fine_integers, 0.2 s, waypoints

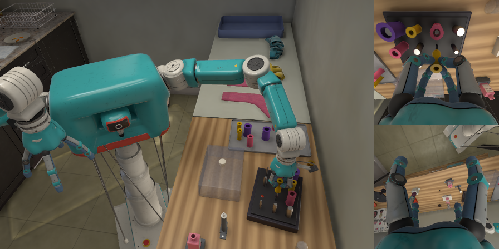R 468 -135 485, 0 0 -100, 0 100 0, 126, tips 0 -73 123, 72 0 123, 0 72 123, -72 0 123. L 507 489 151, -1 0 -100, 99 11 -1, 14, tips 0 13 121, 14 0 121, 0 -14 122, -13 0 121. Base. Camera 989 54 969, -73 19 -66, 31 95 -8
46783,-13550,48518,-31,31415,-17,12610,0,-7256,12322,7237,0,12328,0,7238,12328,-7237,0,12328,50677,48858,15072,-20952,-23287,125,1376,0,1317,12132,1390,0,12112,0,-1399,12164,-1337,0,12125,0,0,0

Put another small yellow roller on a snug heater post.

46818,-13548,48508,-11,31423,5,12610,0,-7253,12323,7235,0,12329,0,7235,12329,-7235,0,12329,50677,48895,13719,-20949,-23289,118,48,0,-1510,9907,-2367,0,8625,0,2499,8543,2426,0,8623,-8,-2,4
